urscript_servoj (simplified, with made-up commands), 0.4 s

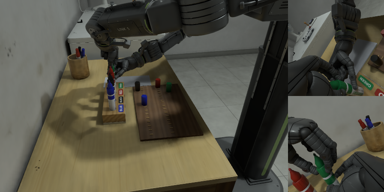R joints 17 27 -49 92 -33 -24 145, 561 -41 829, 47 82 -34, 87 -50 0, 5, tips 13 28 104, 13 54 105, 5 38 53, -9 35 47, -18 35 43. L joints 75 13 -93 60 113 -54 -75, 565 -35 869, 15 -3 -99, 28 96 1, 15, tips 14 -27 104, 20 -54 105, 6 -55 105, -8 -34 50, -17 -33 45. Torso joints 736. Base. Camera 555 682 1195, -13 -83 -54, -99 16 -1
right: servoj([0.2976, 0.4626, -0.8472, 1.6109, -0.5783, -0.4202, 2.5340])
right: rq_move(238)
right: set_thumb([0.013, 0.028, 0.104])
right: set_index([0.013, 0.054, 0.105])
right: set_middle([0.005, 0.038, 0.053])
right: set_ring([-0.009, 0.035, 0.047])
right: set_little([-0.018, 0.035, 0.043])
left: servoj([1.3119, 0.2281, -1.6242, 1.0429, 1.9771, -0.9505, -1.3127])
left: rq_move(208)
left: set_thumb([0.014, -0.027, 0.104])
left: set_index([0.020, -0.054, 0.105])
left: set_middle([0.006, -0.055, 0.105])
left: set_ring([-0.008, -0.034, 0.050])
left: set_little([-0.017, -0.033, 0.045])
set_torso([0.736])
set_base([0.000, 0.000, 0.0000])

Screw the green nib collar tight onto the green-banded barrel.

right: servoj([0.2969, 0.4609, -0.8477, 1.6098, -0.5797, -0.4195, 2.5338])
right: rq_move(255)
right: set_thumb([0.018, 0.062, 0.086])
right: set_index([0.020, 0.020, 0.086])
right: set_ring([-0.009, 0.034, 0.048])
right: set_little([-0.018, 0.035, 0.042])
left: servoj([1.2985, 0.0086, -1.5587, 0.5890, 2.1016, -1.3797, -2.0680])
left: rq_move(254)
left: set_thumb([0.014, -0.040, 0.100])
left: set_index([0.019, -0.049, 0.104])
left: set_middle([0.005, -0.048, 0.102])
left: set_ring([-0.008, -0.034, 0.049])
left: set_little([-0.017, -0.033, 0.044])
